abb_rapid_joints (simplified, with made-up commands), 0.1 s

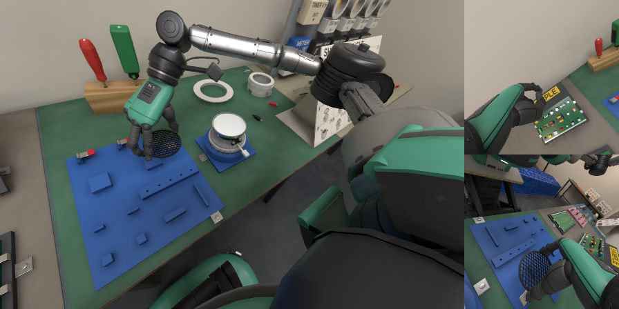R joints 102 51 -87 102 123 -76 -69, 462 -106 863, 0 0 -100, -43 91 0, 83, tips 15 -5 125, 23 95 127, 6 92 125, -10 41 56, -22 41 51. L joints 124 62 -72 103 83 -94 40, 540 265 1102, 0 -1 -100, -100 0 0, 0, tips 33 -78 95, 28 -109 121, 5 -40 64, -10 -38 59, -22 -37 55. Torso joints 151. Base. Head -37 41. Camera 172 -50 1182, 42 -45 -79, -58 -80 15
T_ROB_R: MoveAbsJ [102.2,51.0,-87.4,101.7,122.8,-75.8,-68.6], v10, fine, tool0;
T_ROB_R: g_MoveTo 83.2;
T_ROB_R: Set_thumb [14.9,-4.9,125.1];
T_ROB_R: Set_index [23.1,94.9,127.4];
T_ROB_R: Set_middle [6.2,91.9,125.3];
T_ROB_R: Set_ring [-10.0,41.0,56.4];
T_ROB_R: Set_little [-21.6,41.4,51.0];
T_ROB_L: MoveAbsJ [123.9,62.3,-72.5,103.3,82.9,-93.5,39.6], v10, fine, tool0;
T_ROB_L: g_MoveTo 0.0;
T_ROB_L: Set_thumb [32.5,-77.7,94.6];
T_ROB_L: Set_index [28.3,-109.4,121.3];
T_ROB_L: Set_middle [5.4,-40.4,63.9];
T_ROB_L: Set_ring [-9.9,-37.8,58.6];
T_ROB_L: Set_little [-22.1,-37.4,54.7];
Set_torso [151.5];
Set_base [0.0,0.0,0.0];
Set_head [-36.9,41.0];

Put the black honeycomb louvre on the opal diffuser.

T_ROB_R: MoveAbsJ [104.2,59.8,-84.7,106.4,124.3,-77.9,-64.7], v400, fine, tool0;
T_ROB_R: g_MoveTo 68.4;
T_ROB_R: Set_thumb [15.2,7.3,127.2];
T_ROB_R: Set_index [23.2,96.2,126.8];
T_ROB_R: Set_middle [5.9,83.7,124.3];
T_ROB_R: Set_ring [-10.0,43.0,56.4];
T_ROB_R: Set_little [-21.0,40.7,51.3];
T_ROB_L: Set_thumb [32.9,-77.8,94.9];
T_ROB_L: Set_index [28.3,-109.6,121.3];
T_ROB_L: Set_middle [5.4,-40.4,63.8];
T_ROB_L: Set_ring [-10.0,-37.2,58.4];
T_ROB_L: Set_little [-21.3,-37.2,54.9];
Set_base [-0.2,0.0,0.0];
Set_head [-36.8,41.0];
